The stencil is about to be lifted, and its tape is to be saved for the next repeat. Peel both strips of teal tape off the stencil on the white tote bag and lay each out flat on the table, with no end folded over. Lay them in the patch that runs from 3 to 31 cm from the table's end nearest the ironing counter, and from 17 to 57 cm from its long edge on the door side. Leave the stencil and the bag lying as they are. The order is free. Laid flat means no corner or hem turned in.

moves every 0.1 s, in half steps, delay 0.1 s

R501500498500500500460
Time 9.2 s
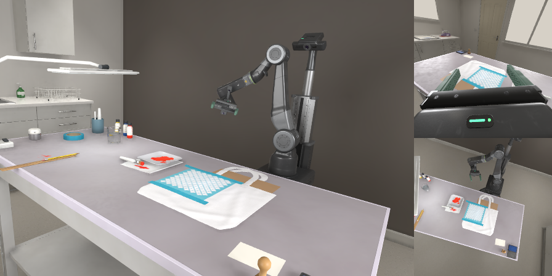C514 R524547594485507401403480513110e588475615

R494506498503502505460
R484516499509504511460
R470530501514506517500
R460540502518506522500
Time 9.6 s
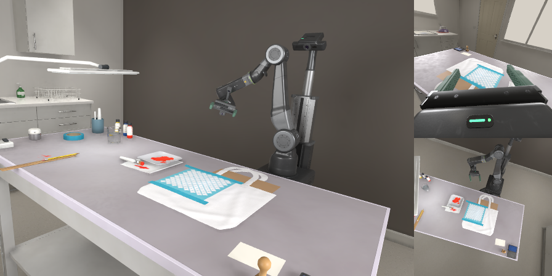C514 R520550595482511402405472515091e586476616

R453548504522506525460
R453548504523506528460
R452548506525506528467
R454548507527506527500
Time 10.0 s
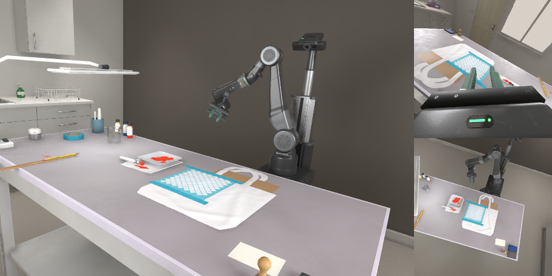C514 R510561596475523406413452512018e579478618

R454548507525504527500
R456548508525502527500
R456548508528502525500
R458546508528502525500
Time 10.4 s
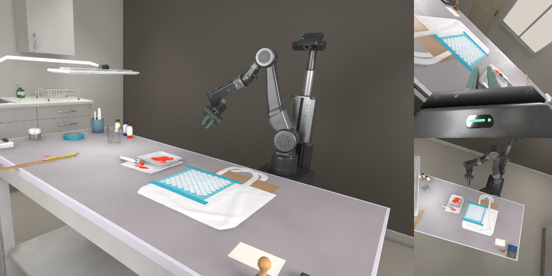C514 R500571599467535412424435502018e574480619

R458546508528500525500
R457546510528498525500
R459544511528498525500
R462542509528496523500
